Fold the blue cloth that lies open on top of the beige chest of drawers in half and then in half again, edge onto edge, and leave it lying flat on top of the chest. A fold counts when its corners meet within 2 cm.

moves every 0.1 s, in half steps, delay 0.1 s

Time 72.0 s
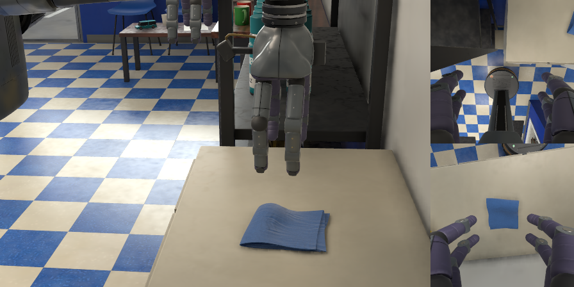C522 R522580447500600500522500598099t522441676i522559676m478559676r478440676e417520433 L486553543500600500488500401152t522588676i522412676m478412676r478588676e448504641

hold
R498498501
hold
hold
hold
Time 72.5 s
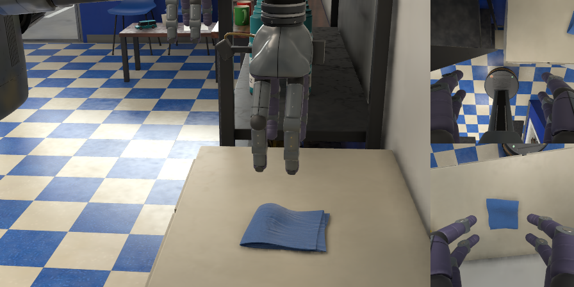C522 R521579447500600500522500598099t522441676i522559676m478559676r478440676e416520433 L485553543500600500488500401152t522588676i522412676m478412676r478588676e448504641

hold
hold
hold
hold
hold
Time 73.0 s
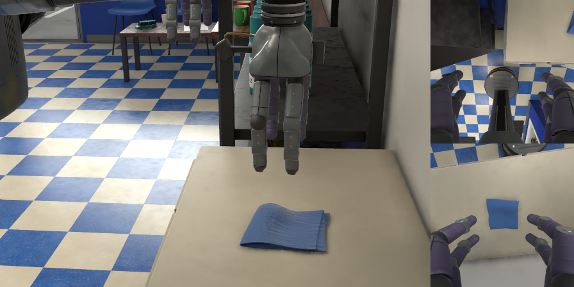C522 R521579447500600500522500598099t522441676i522559676m478559676r478440676e416520433 L485553543500600500488500401152t522588676i522412676m478412676r478588676e448504641

hold
